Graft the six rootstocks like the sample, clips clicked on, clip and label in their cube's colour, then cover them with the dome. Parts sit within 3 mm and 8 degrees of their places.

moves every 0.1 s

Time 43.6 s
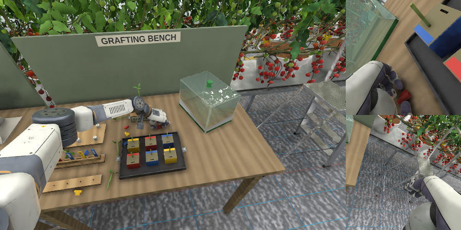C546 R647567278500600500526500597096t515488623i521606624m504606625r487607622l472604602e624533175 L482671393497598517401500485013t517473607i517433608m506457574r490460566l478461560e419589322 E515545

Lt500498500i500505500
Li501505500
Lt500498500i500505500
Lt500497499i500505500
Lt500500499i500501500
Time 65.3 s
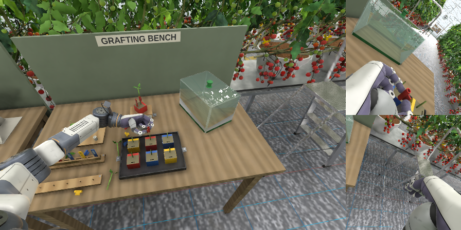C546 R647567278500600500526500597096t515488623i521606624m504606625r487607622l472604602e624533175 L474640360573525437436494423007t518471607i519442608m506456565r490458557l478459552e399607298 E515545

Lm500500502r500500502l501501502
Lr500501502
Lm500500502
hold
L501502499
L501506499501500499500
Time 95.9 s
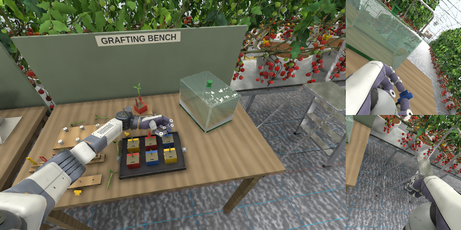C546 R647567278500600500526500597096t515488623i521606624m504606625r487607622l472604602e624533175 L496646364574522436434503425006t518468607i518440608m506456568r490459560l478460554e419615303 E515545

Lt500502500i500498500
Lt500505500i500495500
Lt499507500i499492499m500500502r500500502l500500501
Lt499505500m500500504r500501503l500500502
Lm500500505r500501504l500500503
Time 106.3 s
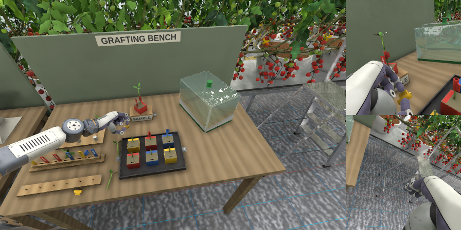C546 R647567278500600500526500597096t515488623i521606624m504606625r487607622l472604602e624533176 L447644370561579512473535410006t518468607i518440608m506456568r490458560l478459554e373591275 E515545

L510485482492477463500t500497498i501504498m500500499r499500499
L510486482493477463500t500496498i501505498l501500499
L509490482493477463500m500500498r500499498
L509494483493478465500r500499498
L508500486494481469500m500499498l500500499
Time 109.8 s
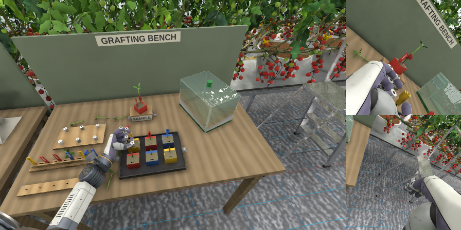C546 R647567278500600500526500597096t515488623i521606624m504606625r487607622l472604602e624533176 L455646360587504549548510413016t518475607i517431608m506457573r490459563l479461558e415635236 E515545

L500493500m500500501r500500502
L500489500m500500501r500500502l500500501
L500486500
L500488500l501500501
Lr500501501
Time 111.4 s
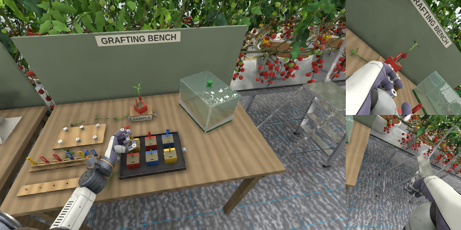C546 R647567278500600500526500597096t515488623i521606624m504606625r487607622l472604602e624533176 L459642355587503549548510413016t518475607i517432608m506457574r490460566l479461560e416635231 E515545

L500508500
L500509500i499499500
L499510501
Li499500499
L499507500
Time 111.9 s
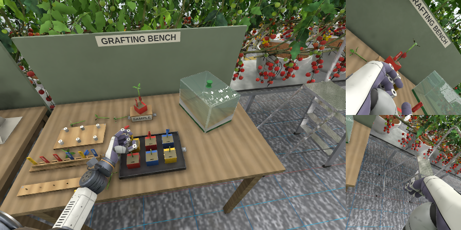C545 R646567278500600500526500597096t515488623i521606624m504606625r487607622l472604602e624533176 L459643355587503548548512413016t518475607i518431607m506457574r490460566l479461560e417635231 E515545

L499500500i498500500
L498493502
L494490508
L492491513
L491496515
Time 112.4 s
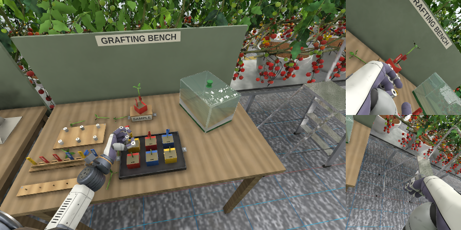C546 R647567278500600500526500597096t515488623i521606624m504606625r487607622l472604602e624533175 L457640357587504549548510413017t518475607i517431607m506457574r490460566l479461560e413634233 E515545

L492501513
L495502508i500501500
hold
hold
hold
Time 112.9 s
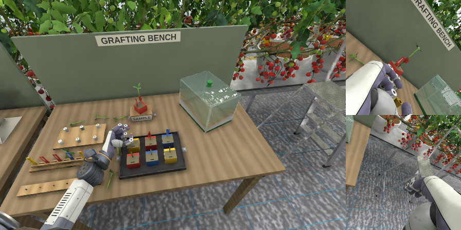C546 R647567278500600500526500597096t515488623i521606624m504606625r487607622l472604602e624533175 L455641360587504549548510413016t518475607i517432607m506457574r490460566l479461560e412634236 E515545

hold
L497494499500501500500i500499500
L493487499500503500500
L489480501501510501500
L487478505501519501500
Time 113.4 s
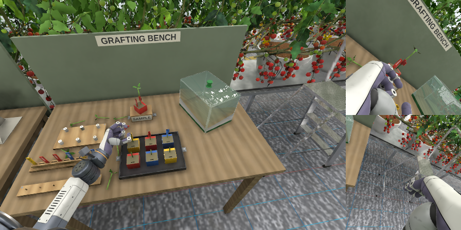C546 R646567278500600500526500597096t515488623i521606624m504606625r487607622l472604602e624533176 L453636360590504544544510411017t518475607i517431608m506457574r490460566l479461560e405631237 E515545

L487479511500527503500
L487482516497531506500
L488485519493532510500
L489488521489531514500
L490491522486528518500
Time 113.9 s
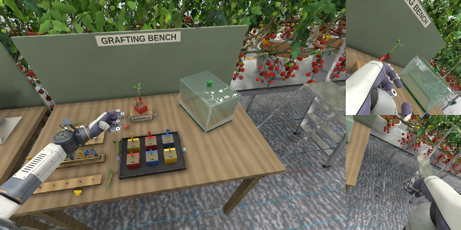C546 R647567278500600500526500597096t515488623i521606624m504606625r487607622l472604602e625533175 L449629364599513502501507400017t518475607i517431608m506457574r490460566l479461560e384612263 E515545

L491495522485524522500
L492499522483519527500
L492502521483515530500
L493504521483509533500
L495506520484503536500
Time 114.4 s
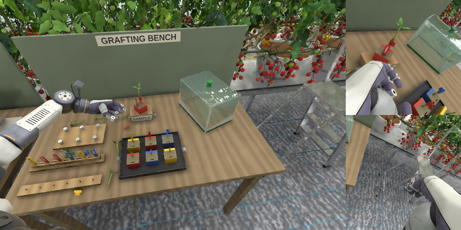C546 R647567278500600500526500597096t515488623i521606624m504606625r487607622l472604602e624533175 L443630374578548459472469409017t518475607i517431608m506457574r490460566l479461560e383593291 E515545

L496509519486497537500
L496511518489493537500
L496513517492489537500
L497515516495485537500
L498517514499482536500
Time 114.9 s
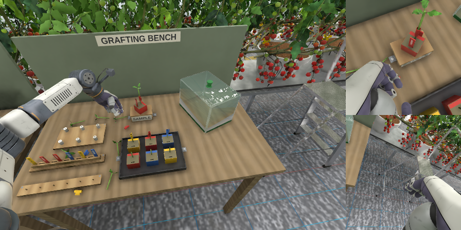C546 R647567278500600500526500597096t515488623i521606624m504606625r487607622l472604602e624533176 L439637382545578455511446417017t518475607i517431608m506457574r490460566l479461560e390585305 E515545

L499519512502480535500
L500520511505479533500
L500522510507478531500
L501524508510477529500
L502525506511477527500
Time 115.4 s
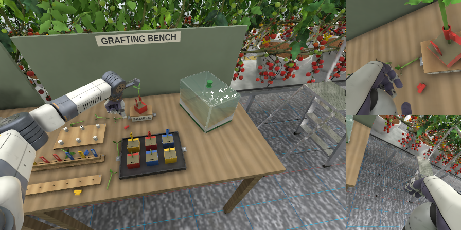C546 R647567278500600500526500597096t515488623i521606624m504606625r487607622l472604602e624533176 L437646388514595470559468426017t518475606i517431608m506457574r490460566l479461560e401587314 E515545

L502525504511481523500
L502523503510485518500
L501520502507491510500
L501517501503496504500
L500511500
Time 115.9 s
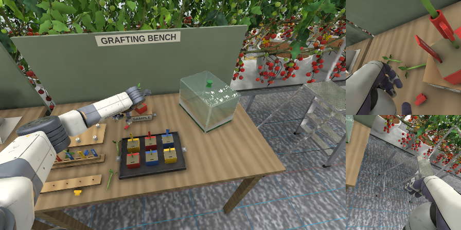C546 R646567278500600500526500597096t515488623i521606624m504606625r487607622l472604602e624533175 L436657390490599486582500442017t518475607i517431608m506457574r490460566l479461560e412593317 E515545

hold
hold
hold
L500504500
L500508500500499500500
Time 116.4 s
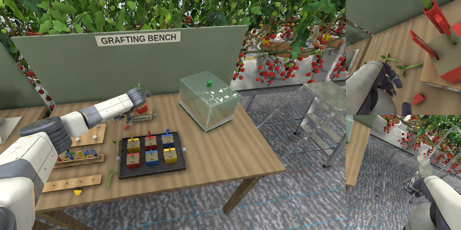C546 R647567278500600500526500597096t515488623i521606624m504606625r487607622l472604602e624533176 L436658390490599486582500442017t518475606i517431608m506457574r490460566l479461560e413594317 E515545

L500512499
L499514499
L499515499e504502501
L500514500
L500513500
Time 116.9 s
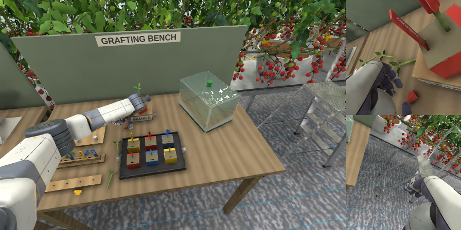C546 R647567278500600500526500597096t515488623i521606624m504606625r487607622l472604602e624533175 L436666390490598486582500443017t518475606i517431608m506457574r490460566l479461560e415595317 E515545

L501513500
L500512500
L500510500
L499508500
L500505500
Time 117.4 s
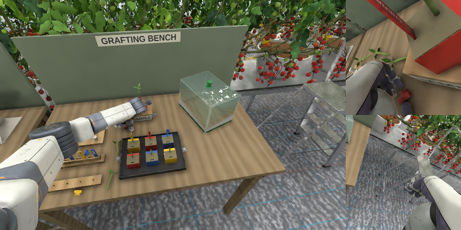C546 R647567278500600500526500597096t515488623i521606624m504606625r487607622l472604602e624533175 L436671390490598486582500443017t518475606i517431607m506457574r490460566l479461560e417598316 E515545

L500503500
hold
hold
Lt500495500i500504501
hold
Li500504501
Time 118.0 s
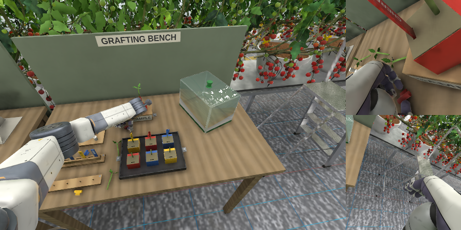C546 R647567278500600500526500597096t515488623i521606624m504606625r487607622l472604602e624533176 L436671390490599486582500443011t518471607i517434607m506457574r490460566l479461560e417598317 E515545

Lt500498500i501505501
hold
Lt500498500i501505500
Lt500498500i500505500
Li500502500
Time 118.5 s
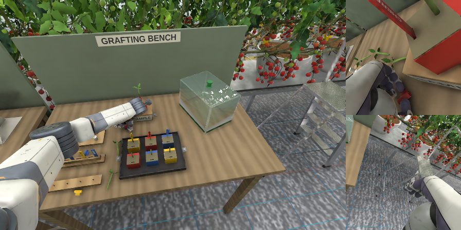C546 R647567278500600500526500597096t515488623i521606624m504606625r487607622l472604602e624533176 L436671390490599486582500443007t517469607i518439608m506457574r490460566l479461560e417598317 E515545

Lt500500499i500502499l500500499
Lt500498498i500503498m500500497r500500497l500500497
hold
L501500500t500496499i500504499m500500497r500500497l501500497
Lt500497499i501504499m500500497r500500497l501499498
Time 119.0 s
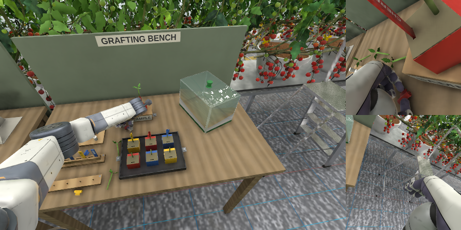C546 R647567278500600500526500597096t515488623i521606624m504606625r487607622l472604602e624533176 L436671390490599486582500443006t518468606i518439608m507456571r490460563l479461556e417598317 E515545

L500498500m500500497l501499498
L500497500m500500497r500500497l500500498
L500493500
L500490500t500498499i501505498m500500497r500499498l500499498
L500487500t500499499
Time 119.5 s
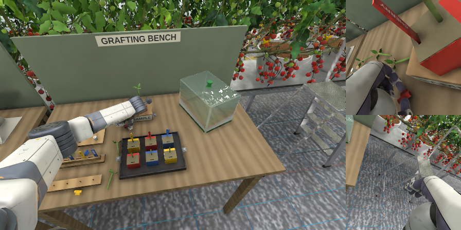C546 R647567278500600500526500597096t515488623i521606624m504606625r487607622l472604602e624533175 L436668390490599486582500443005t518468606i518439608m507456567r490460559l479460554e416597316 E515545

L499485500t499500500i500503498m500499499
L500485500m500500501r499499500l500500501
L500488500m500500502r499499501
L501493500
hold
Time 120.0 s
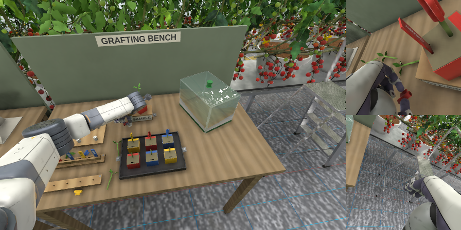C546 R647567278500600500526500597096t515488623i521606624m504606625r487607622l472604602e624533175 L436662390490599486582500443006t517469606i518439608m507456567r490459560l478459554e414595317 E515545

hold
hold
L500494500499500500500
L500489498498502498500
L501483496494507490500
L501483493489513482500
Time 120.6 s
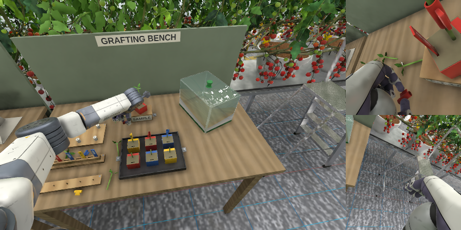C546 R646567278500600500526500597096t515488623i521606624m504606625r487607622l472604602e624533175 L437659389494598483580495440006t517469606i518439608m507456567r490458560l478459554e411593316 E515545

L502481490485518475500
L503482487485521471500e470487488
L504482485487521467500t500499499i501504498e470489485
L505482483489520466500
L506483481492518464500t500498499i501505498m500500499
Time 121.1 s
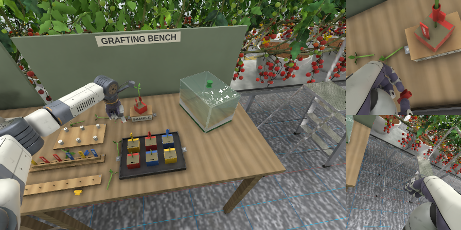C546 R647567278500600500526500597096t515488623i521606624m504606625r487607622l472604602e624533175 L440649381532584456539446425006t518469606i518439608m507456567r490458560l478459554e398588310 E515545

L507484478495516462500r500500499l500500499
L508485476498513461500m500499498r500499498
L509486473501510460500
L510487471505506460500i501505497l501500499
L510488469508501461500
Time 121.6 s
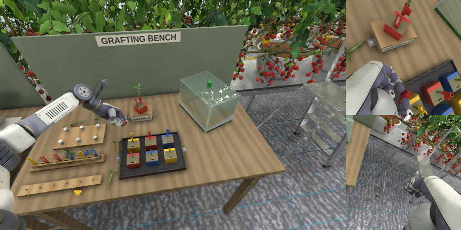C546 R647567278500600500526500597096t515488623i521606624m504606625r487607622l472604602e624533175 L445641370564556447490438422006t518468606i518439608m507455565r490458558l478459553e387592297 E515545

L511489467512496463500
L511490466514491466500e472505448
L511492467515486471500e474501448
L511495469514483477500e481505447
L511497470514481481500e489515443
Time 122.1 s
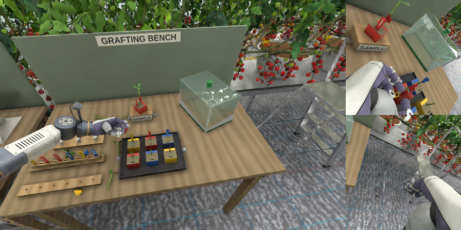C546 R647567278500600500526500597096t515488623i521606624m504606625r487607622l472604602e624533175 L452635355593523472479471407006t518468607i518440607m507455565r490458558l479459552e375594274 E515545

L511499470514478485500e500528435
L511501470514475489500e515544424
L510504470514472494500e530550417
L509507472514471498500e541549418
L507510478512474501500e543537434
